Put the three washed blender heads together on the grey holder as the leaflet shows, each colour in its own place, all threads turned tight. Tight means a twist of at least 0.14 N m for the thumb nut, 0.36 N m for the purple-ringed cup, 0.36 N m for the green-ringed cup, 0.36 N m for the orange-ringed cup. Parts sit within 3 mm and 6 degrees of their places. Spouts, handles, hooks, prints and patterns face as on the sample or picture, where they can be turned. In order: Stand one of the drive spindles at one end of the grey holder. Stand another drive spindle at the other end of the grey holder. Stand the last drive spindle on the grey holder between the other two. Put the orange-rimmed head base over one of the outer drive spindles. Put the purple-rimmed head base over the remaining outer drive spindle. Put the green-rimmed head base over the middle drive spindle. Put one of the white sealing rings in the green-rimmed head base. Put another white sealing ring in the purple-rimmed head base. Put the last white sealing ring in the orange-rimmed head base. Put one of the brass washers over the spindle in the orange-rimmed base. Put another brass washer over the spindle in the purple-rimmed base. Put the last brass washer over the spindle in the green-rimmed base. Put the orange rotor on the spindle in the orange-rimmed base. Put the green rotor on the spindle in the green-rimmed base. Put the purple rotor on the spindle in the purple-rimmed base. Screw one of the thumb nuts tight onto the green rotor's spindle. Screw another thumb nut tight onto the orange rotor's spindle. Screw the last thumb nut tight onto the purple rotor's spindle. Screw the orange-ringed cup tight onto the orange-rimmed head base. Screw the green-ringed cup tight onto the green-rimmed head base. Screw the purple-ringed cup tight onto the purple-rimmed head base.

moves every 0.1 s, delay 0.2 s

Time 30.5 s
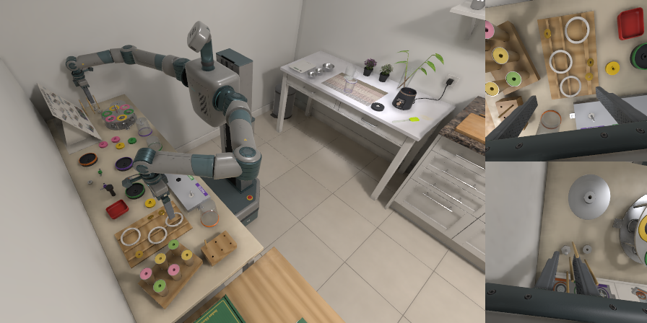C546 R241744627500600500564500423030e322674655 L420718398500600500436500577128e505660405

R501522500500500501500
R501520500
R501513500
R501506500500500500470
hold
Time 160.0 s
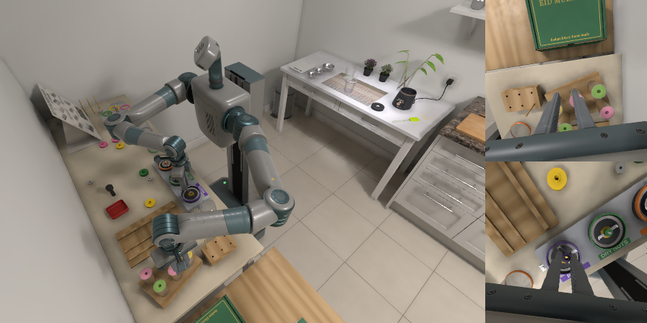C546 R436741439499600500504500600018e362680480 L450719335499600500422500437026e528668366

R504501501
hold
hold
hold
R500504501
R499508501
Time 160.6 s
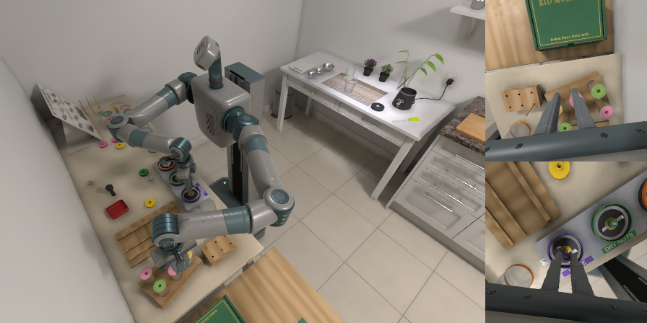C546 R438742438500600500504500600018e364681479 L450719335499600500422500437026e528668366

R499510501
R499510501
R500511502
R501512502
R501513502
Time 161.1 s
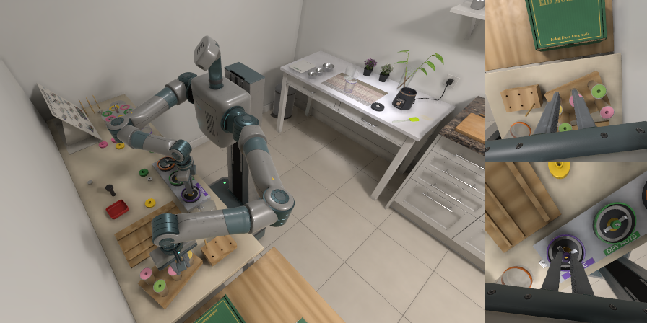C546 R438746438500600500504500600018e364683479 L450719335499600500422500437026e528668366

R500513501
R500509501
hold
hold
hold
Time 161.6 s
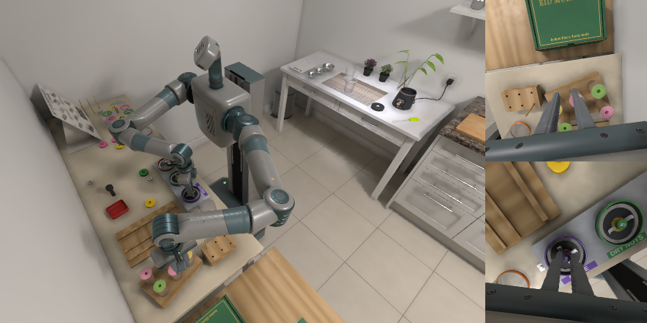C546 R438750438500600500504500600018e364686479 L450719335499600500422500437026e528668366

hold
hold
hold
hold
R499499502
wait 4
R501499501500500500510
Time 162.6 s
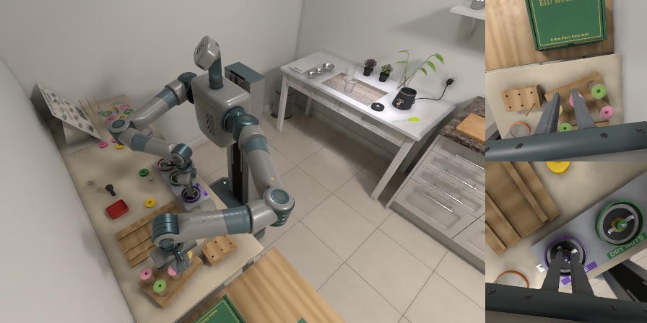C546 R438750438500600500504500600018e364686479 L450719335499600500422500437026e528668366

R501499501500500500509
hold
hold
R500495502
R500486502
R498471502
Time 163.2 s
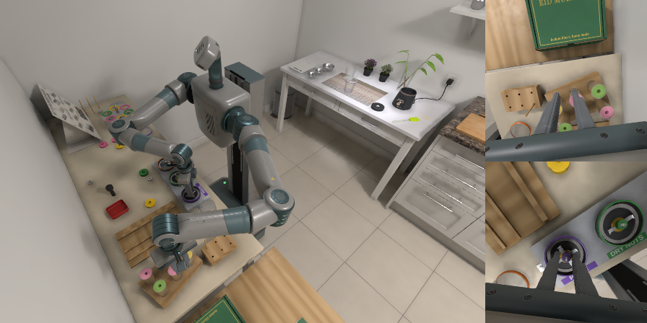C546 R438750438500600500504500600027e364686479 L450719335499600500422500437026e528668366

R495455502500499500500
R480451505500496500510
R456459509500492501500
R433472513500488501500
R419482516500486502500
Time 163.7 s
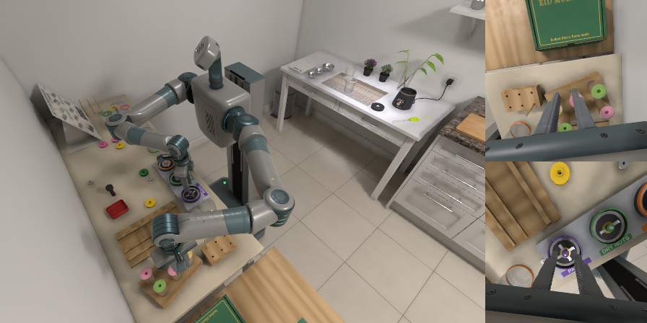C546 R430735440499600500498500600037e360677482 L450719335499600500422500437026e528668366

R413487517500485502500
R413489517500485502500
R413490517500484502500
R413490517499484502500
R412491517499484503500
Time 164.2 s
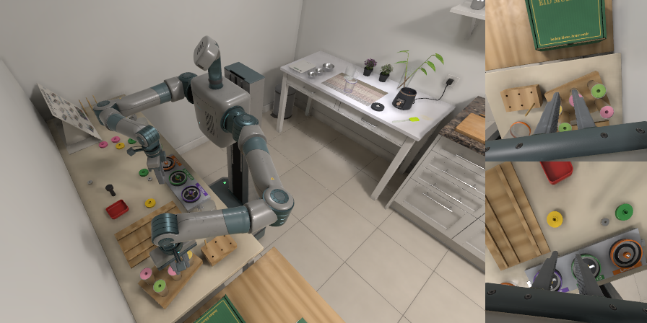C546 R399730445498600500480500598037e340674504 L450719335499600500422500437026e528668366

R411493518499485503500
R411494517500485503500
R411496517500485503500
R412497517499484503500
R412499517499484502500
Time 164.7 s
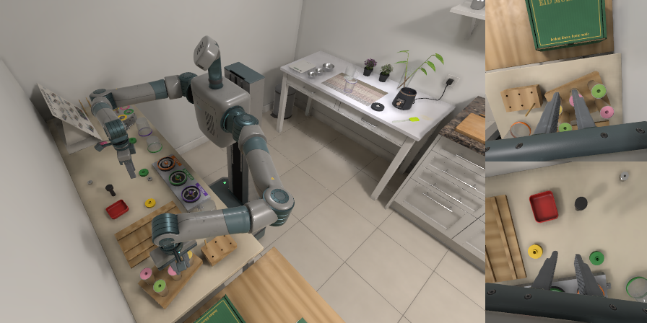C546 R364727450496600498459500591037e328673527 L450719335499600500422500437026e528668366

R412503517499484502500
R413509517499485502500
R416519516499485503500
R420531515498486503500
R427538514498487503500
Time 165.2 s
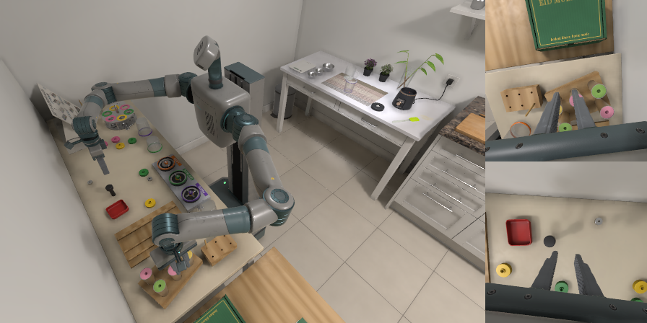C546 R325731457494600495439500579037e324675543 L450719335499600500422500437026e528668366

R434541513498488502500
R448537510499490502500
R464532508
R479522505499496502500
R490513503
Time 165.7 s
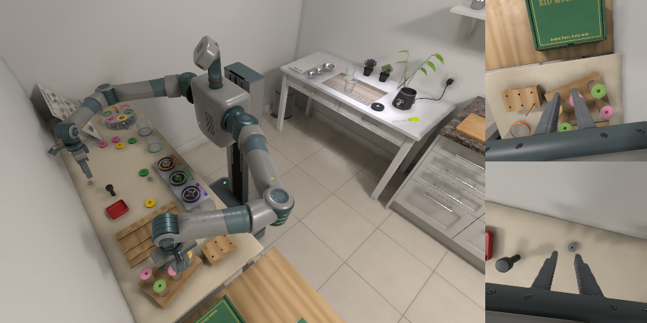C546 R304744460494600493429501570037e323682549 L450719335499600500422500437026e528668366

hold
hold
hold
hold
hold
R502506500
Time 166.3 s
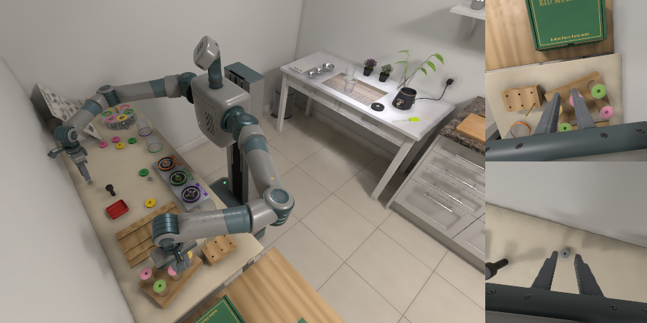C546 R301748461493599492428500569037e323684550 L450719335499600500422500437026e528668366

R502514500
R502522500
R501525501
R501524501500500500500
R501520502
R501513502
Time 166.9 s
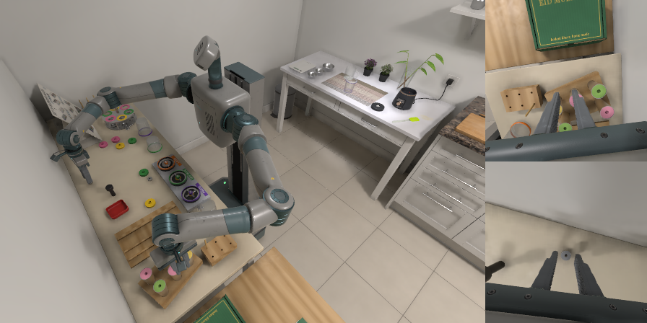C546 R302755460493599492428500569037e323687550 L450719335499600500422500437026e528668366

R500507501500500500463
hold
R500500501
hold
hold
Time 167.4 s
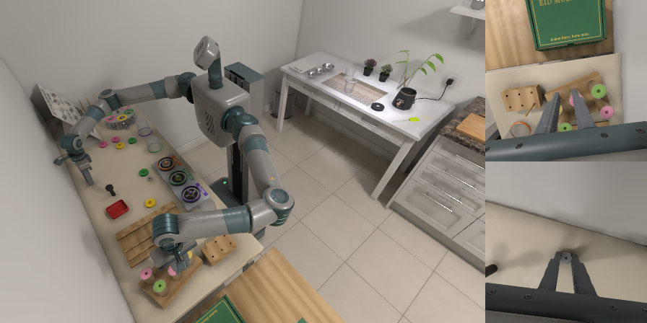C546 R302759461493599493428500569023e324689549 L450719335499600500422500437026e528668366

hold
R501490501
R504480501500498500500
R520470501500492500500
R540467502500484500500
R563470503500475500500
R579475502500469500500
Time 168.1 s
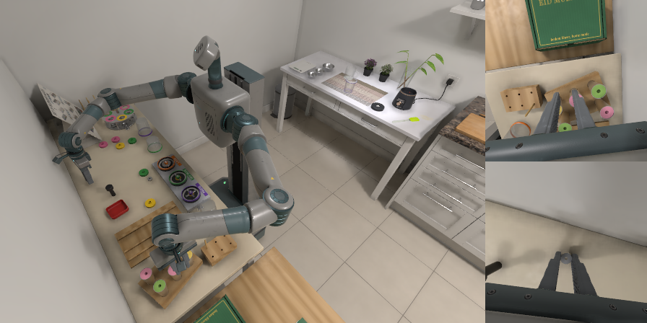C546 R305753460493599492425500566023e323686551 L450719335500600500422500437026e528668366

R588479503500465499500
R593482503501463499500
R594483503501463499500
R595484503501462499500e502492478
R596486504500462499500 Le498495500
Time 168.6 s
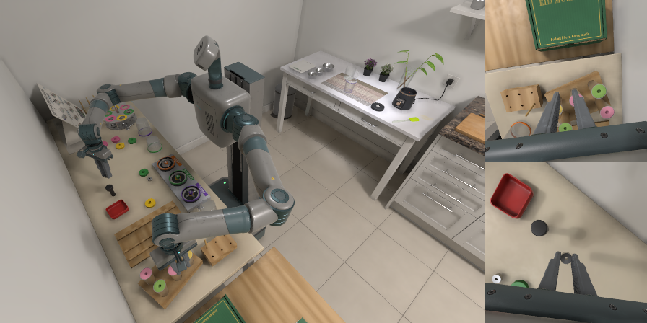C546 R336744461496599490404499528023e323683551 L450719335499600500422500437026e528668366

R596489504500462499500
R596492504501462499500
R596494504501461499500
R596496504501461499500
R596497504500462499500
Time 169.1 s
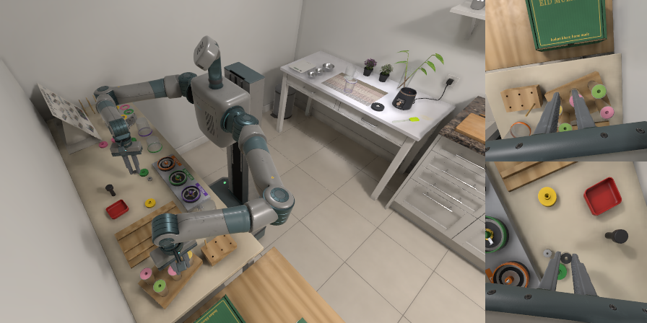C546 R374739462501599490403499477023e326680536 L450719335500600500422500437026e528667366

R590499504500465499500
R580502504500468499500
R561506504500475499500
R542509504500483499500
R524507503500491499500
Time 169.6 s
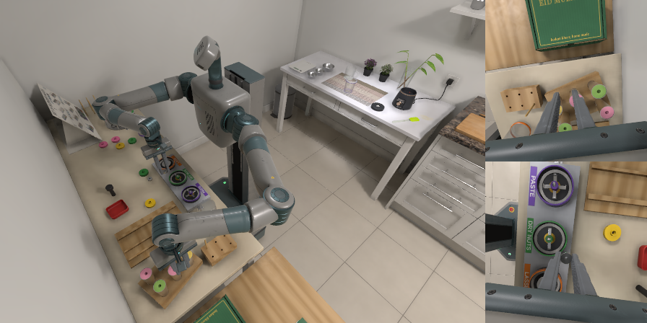C546 R409739463506600492425499433023e335681512 L450719335499600500422500437026e528667366

hold
hold
hold
hold
hold
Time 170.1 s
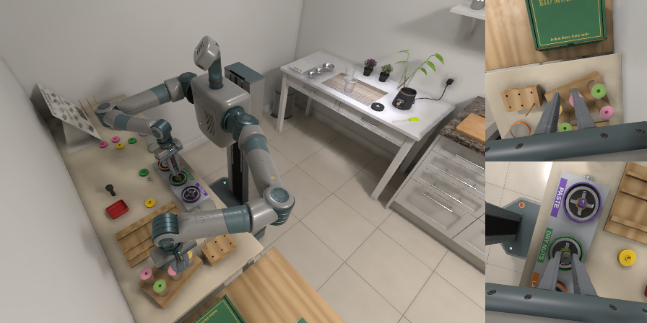C546 R417742464508599493433500425023e338683508 L450719335499600500422500437026e528667366

R500505501
R500509502
R500512502
R500510502
R500509501
R500507501
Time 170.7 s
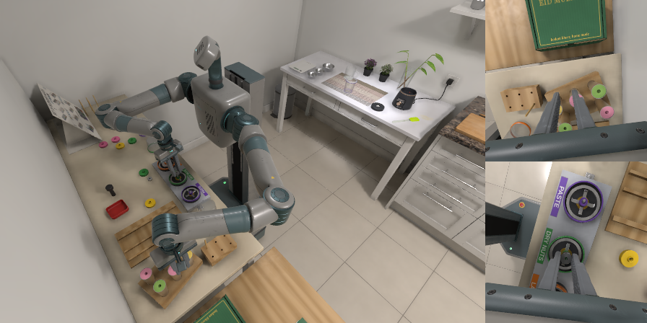C546 R417744464508599493433500425023e338686508 L450719335499600500422500437026e528667366

R500505501
hold
hold
hold
R500501501500500500510
R500501501500500500508
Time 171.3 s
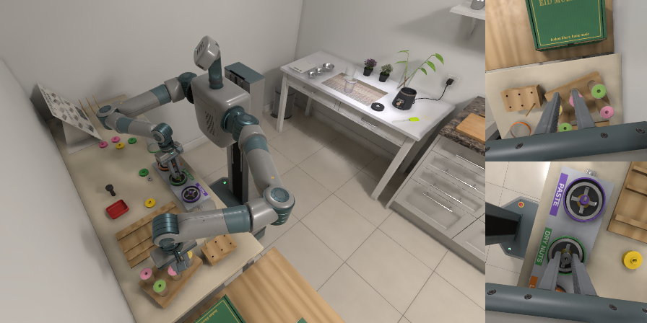C546 R417747464508599493433500425023e338687508 L450719335499600500422500437026e528667366

hold
hold
R501499502501500501500
R501499502503500503500
R500499501504500506500
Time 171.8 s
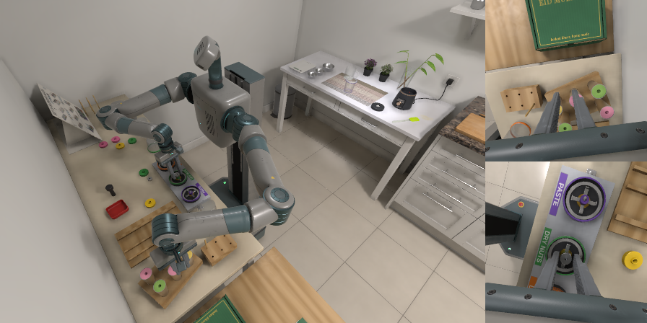C546 R417747464507600494433500425031e338687508 L450719335499600500422500437026e528667366

R500499501505500507500
R500499501505499506500
hold
hold
hold
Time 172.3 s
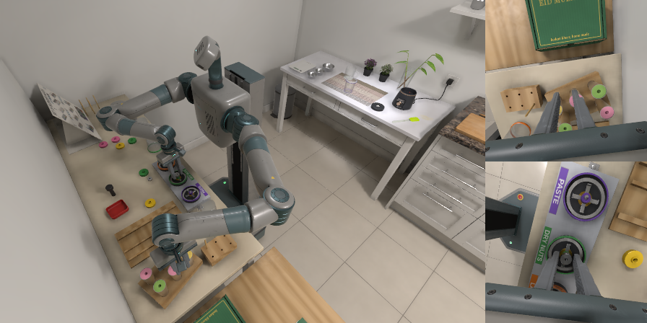C546 R417747463500600500434500425031e342684502 L450719335499600500422500437026e528667366

hold
R501499502500500500469
hold
hold
hold
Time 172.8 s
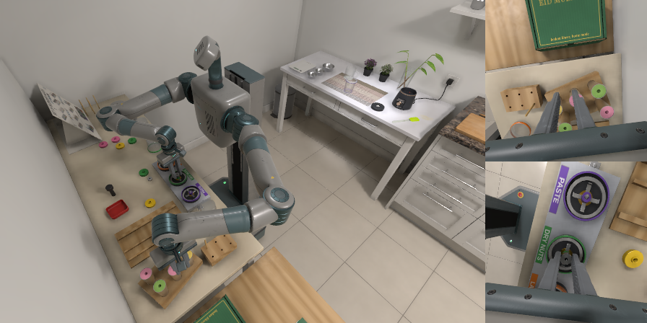C546 R417747464500600500434500425023e342684502 L450719335499600500422500437026e528667366

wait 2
R500500501500523500505
R500500501500546500500
R500500501500565500500
R501500501500572500500
R500500501500574500500
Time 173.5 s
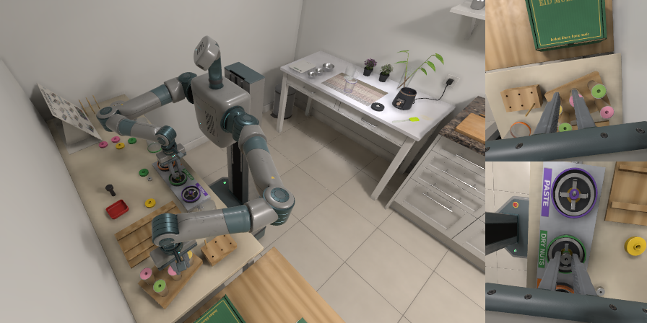C546 R417747464500600500411500455023e342685502 L450719335499600500422500437026e528667366

R500500501499574500500
R500500501499575500500
R500500501499575500500e499505502
R500500501500575500500
R500500501500575500500
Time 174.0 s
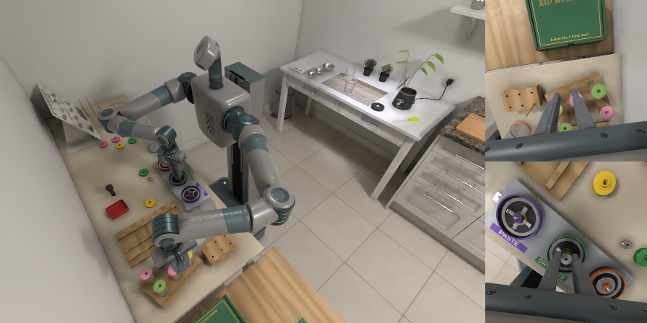C546 R418747464500600500421500561023e342688502 L450719335499600500422500437026e528667366

R500500501500575500500
R500500501500575500500
R500500501500575500500
R500500502500575500500
R500500502500575501500
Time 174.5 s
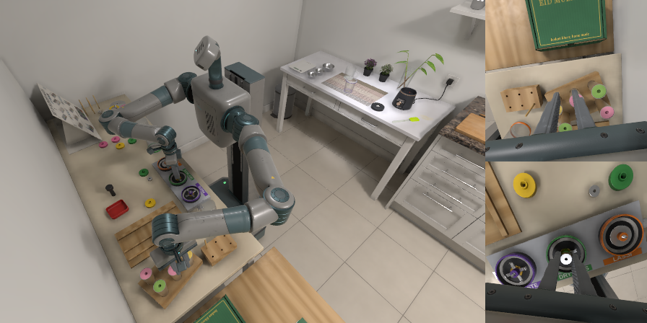C546 R418747463500600500502500600023e343690502 L450719335499600500422500437026e528667366

R500500502500575501500
R500500502500575500500
R500500502500575500500
R500500502500575500500
R500500502500575500500
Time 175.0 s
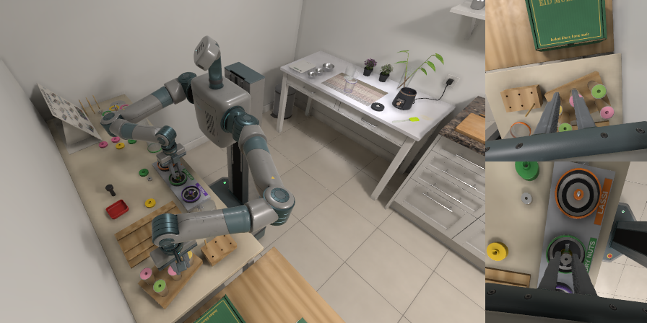C546 R418747463500600500587500549023e343694502 L450719335499600500422500437026e528667366

R500500502500575500500
R500500502501575500500
R500500502501575500500
R500500502501575500500
R500500502500575500500
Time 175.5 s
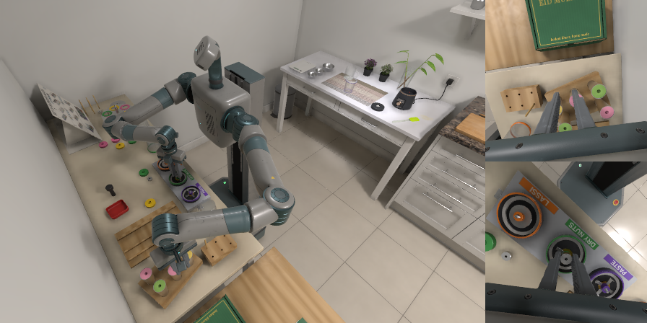C546 R417747463500600500581500441023e344698502 L450719335499600500422500437026e528667366

R501500502500575500500
R501500502500575500500
R501500502500559500500
R501500502500537500500
hold
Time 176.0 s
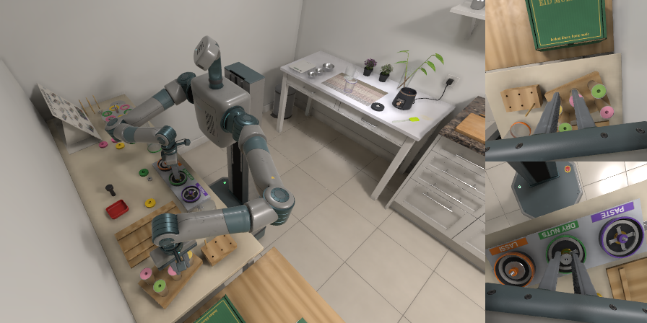C546 R417747464500600500499500400023e346702502 L450719335499600500422500437026e528667366

hold
hold
hold
R501500502501499499510
R501500502501499499508
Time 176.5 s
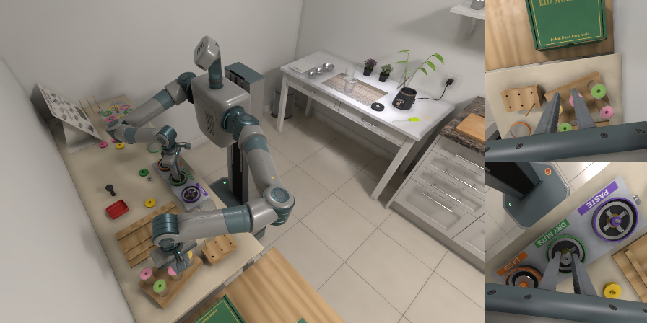C546 R417747464499600500489499401023e346703502 L450719335499600500422500437026e528667366

R500500501
R500499501500483500500e493472499
R500499501499460500500e486440499
R500499501499441500500e485435500
R500499501500430500500
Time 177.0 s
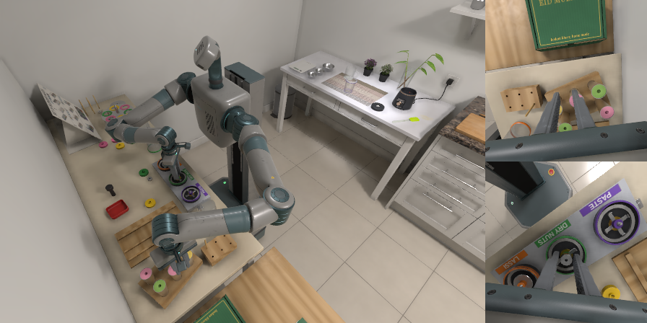C546 R418748464500600500506500400031e344696502 L450719335499600500422500437026e528667366

R500499502500426500500
R500499501500425499500
R499499501500424499500
R500499501500424500500
R500499502500424500500
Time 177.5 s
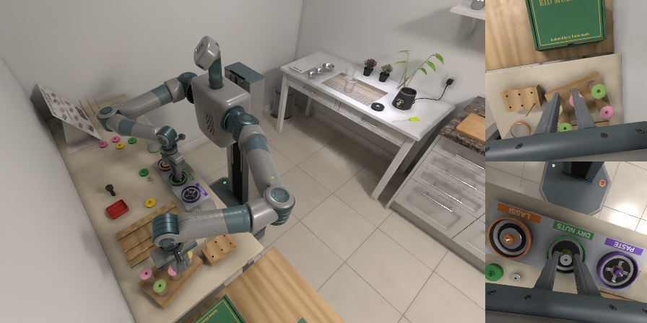C546 R417748464500600500587500450031e342684502 L450719335499600500422500437026e528666366

R501499502500424500500
R500499501500424500500e498493501
R500499501500424500500
R500499501500424500500
R500499502500423500500
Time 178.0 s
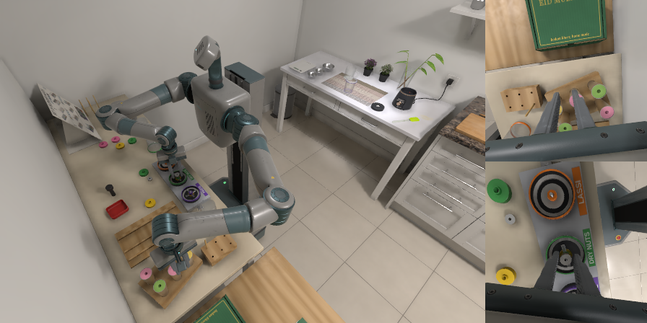C546 R417748464500600500586500551031e342682502 L450719335499600500422500437026e528667366

R500499502500423500500
R500499502500424500500
R500499501500424500500
R501499501500424500500e499493500
R501499501500424500500
